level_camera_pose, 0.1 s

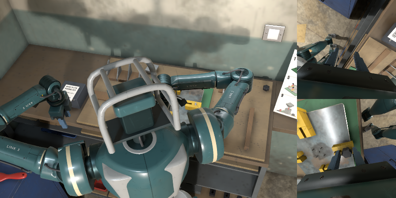R -28 1178 911, 0 100 0, -27 0 -96, 38. L -435 1058 825, 0 100 0, 5 0 100, 48. Base. Camera 1280, -7 76 65, 100 9 0
R493794478500600500473500404038 L391765456500600500505500600048 B500500500

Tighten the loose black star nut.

R493795478500600500445500416019
